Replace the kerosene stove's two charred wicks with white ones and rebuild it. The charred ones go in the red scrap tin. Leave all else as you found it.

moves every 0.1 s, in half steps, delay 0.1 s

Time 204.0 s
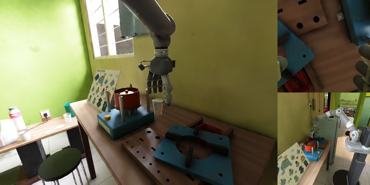C516 R522545391498600510475490596119t500424676i530567678m500566678r470567678e462443316

R556576467t500504500i500499500m500499500r500499500
R549568470t500505500i500499500m500499500r500498500
R539556475t500510500i500497500m500497500r500497500
R527538482t500502500i500501500m500502500r500501500
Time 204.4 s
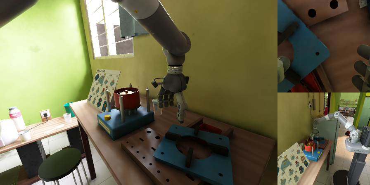C516 R536564382498600509476490597111t500430676i530565678m500564678r470565678e470455315

R516522490m500502500
R507508496
hold
Ri500501500
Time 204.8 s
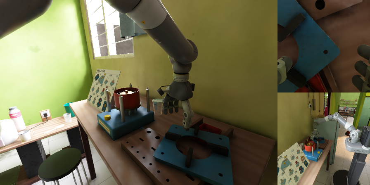C516 R540570380498600510476490597110t500433676i530565678m500565678r470565678e473459315

hold
R500502500
R500510498
R499520496
R501536496
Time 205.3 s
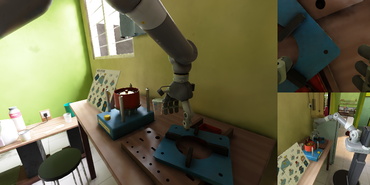C516 R540571379499600510476490597110t500432676i530566678m500566678r470565678e473459315

R502548498e513526495
R500552498502502500500
R500548498
R498534502500500500500
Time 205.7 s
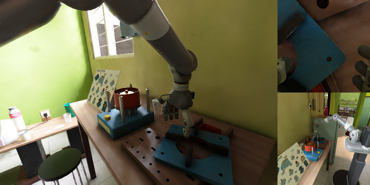C516 R540580379499599510476490597110t500432676i530566678m500566678r470565678e476464314

R499522506
R499512504
hold
hold
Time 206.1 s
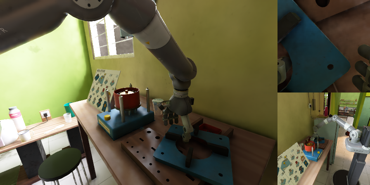C516 R540586380498600510476490597110t500432676i530566678m500566678r470565678e477468315

R500498500
Rt500504500i500496500m500496500r500496500
Rt500505500i500495500m500495500r500495500
Ri500495500m500495500r500495500
Ri500495500m500495500r500495500
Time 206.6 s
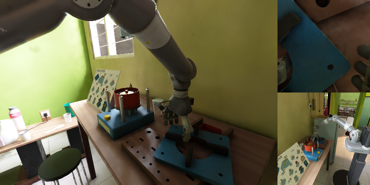C516 R540586379499599510476490597105t500434676i530563678m500563678r470563678e477468315

Ri500495500m500495500r500495500
Rt500502500i500495500m500495500r500495500
Rt500503500i500495500m500495500r500495500
Rt500504500i500495500m500495500r500495500
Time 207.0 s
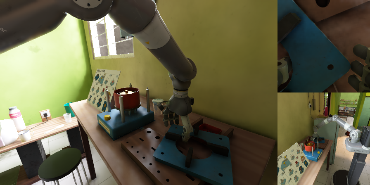C516 R540586379499599510476490597097t500437676i530557678m500557678r470557678e477468315

Rt500504500i500495500m500495500r500495500
Rt500499500i500495500m500501500r500495500
Ri500495500r500495500
Ri500495500r500495500
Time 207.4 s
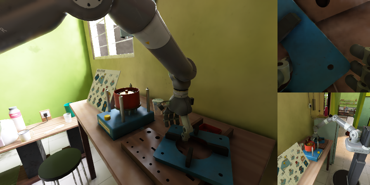C516 R540586379499599510476490597095t500438676i530551678m500556678r470551678e477468315

Ri500495500r500495500
Ri500495500r500495500
Ri500495500r500495500
Ri500495500r500495500
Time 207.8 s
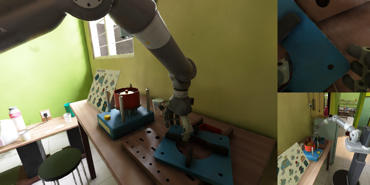C516 R540586379499599510476490597096t500437676i530546678m500557678r470546678e477468315

Ri500495500r500495500
Ri500495500r500495500
Ri500495500r500495500
Ri500495500r500495500
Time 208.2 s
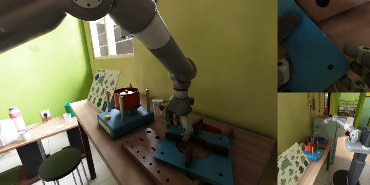C516 R540586379499599510476490597096t500437676i530540678m500557678r470540678e477468315

Ri500495500r500495500
Ri500495500r500495500
Ri500495500r500495500
Ri500499500r500495500
Rt500508500i500497499m500497500r500497499
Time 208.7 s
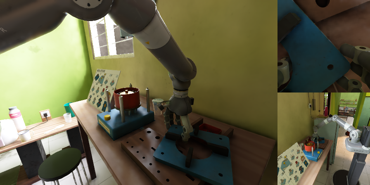C516 R540586380499599510476490597096t500437676i530534678m500557678r470534678e477468315

Rt500521499i500492498m500490500r500492498
Rt500533496i500485496m500484499r500487496
Rt500535495i500483496m500483499r500484496
Rt500534495i500482496m500481499r500482496
Ri500481495r500482495
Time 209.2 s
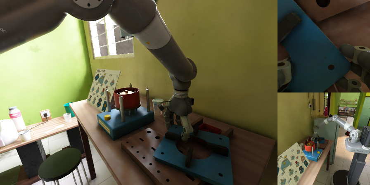C516 R540586379498599510477489597090t500442676i530534678m500555678r470533678e477468315

hold
hold
R500494500496500499500
R500490500493500497500
R500482502493500497500
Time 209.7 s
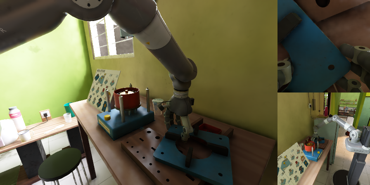C516 R540586379498599510476489597090t500442676i530534678m500555678r470533678e477468315

R498474500493500497500
R498474498
R500474500494500499500
R500482500494500499500
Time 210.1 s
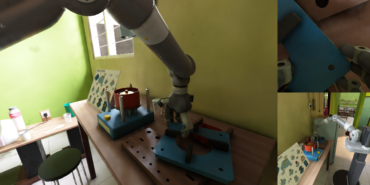C516 R540583380499600509476492597090t500442676i530534678m500555678r470533678e476465316

hold
hold
hold
R500486500494500499500
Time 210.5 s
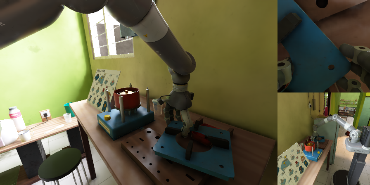C516 R540581380499600507476493597090t500442676i530534678m500555678r470533678e475464316

R498474500
R489456505495496497500
R476444510496490499500
R455432519496480499500
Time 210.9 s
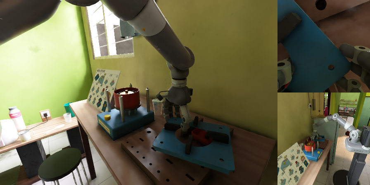C516 R539576380499600507475493597090t500442676i530534678m500555678r470533678e474461317

R435428529496472499500
R426424534496468499500
R426424534496468501500e466452495
R428424533494468501500e466456495
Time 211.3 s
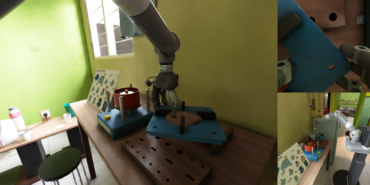C516 R524559387498600506454494589090t500442676i530534678m500555678r470533678e467449316

R430426533494468501500e462458505
R428424535496468501500e459458507
R426426535496468501500e459460507
R428434535496468499500e461466509
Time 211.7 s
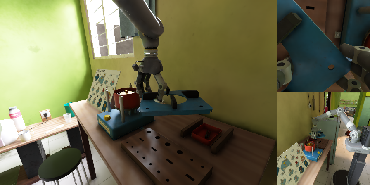C516 R509543394496600505434493575090t500442676i530534678m500555678r470533678e459440315

R429446539496470499500e466474514
R425460548496478501500e470480519
R419472558496484499500e470484530
R414484563498488498500e473488535
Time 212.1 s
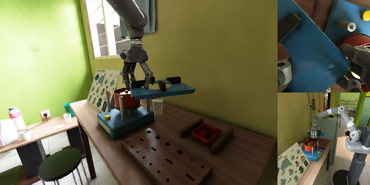C516 R492533404494600504421493560090t500442676i530534678m500555678r470533678e452434317

R414492563498488498500e477494536
R417498560498478498500e482500537
R421502557497468497500e486506538
R419506558497462497500e489510540
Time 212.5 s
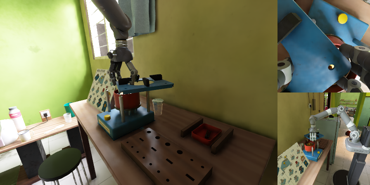C516 R473532418493600503413493548090t500442676i530534678m500555678r470533678e448433325

R413506559500462498500e487510542
R415506557500464498500e484510545
R421508551500468498500e484512545
R445514535499478496500e489512533
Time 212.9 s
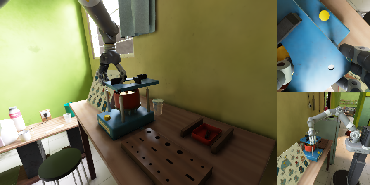C516 R457534429492600501403492525090t500442676i530534678m500555678r470533678e447437335

R470520521499488496500e495510522
R489524507e500508510
R498520500e500504502
R500510498e498498498
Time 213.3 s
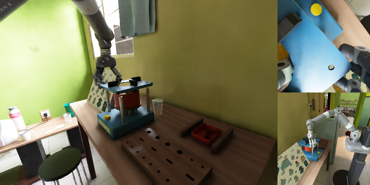C516 R449539435492600500401492513090t500442676i530534678m500555678r470533678e447440341

R500500498501498496500e495494497
Re493494497
hold
R500498500
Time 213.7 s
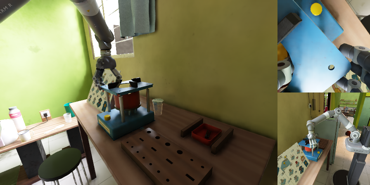C516 R448541434492600500401492513090t500442676i530534678m500555678r470533678e447441341

R500504500501502496500
R502510500
R502512498
R500512500502500498500
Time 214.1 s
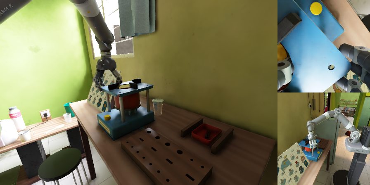C516 R449543435492600501401492513090t500442676i530534678m500555678r470533678e447441341

R500510500
R500508500
hold
R500498498
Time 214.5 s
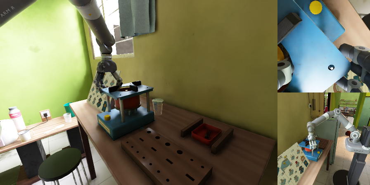C516 R449546435491600502401491513090t500442676i530534678m500555678r470533678e449442341

hold
hold
R500500500500500498500t500525498i500486497m500485499r500487497
R500500500t500509500i500495499m500495500r500495499
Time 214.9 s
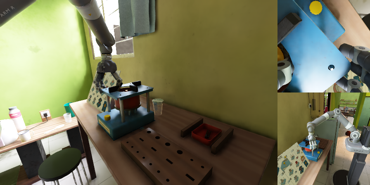C516 R449546435491600502401491513090t500442676i530534678m500555678r470533678e449442341

Rt500499500i500501500m500501500r500501500
Rt500498500i500502500m500502500r500502500
R500496498500500498500t500497500i500503500m500503500r500503500
R500498500t500497500i500504500m500504500r500504500
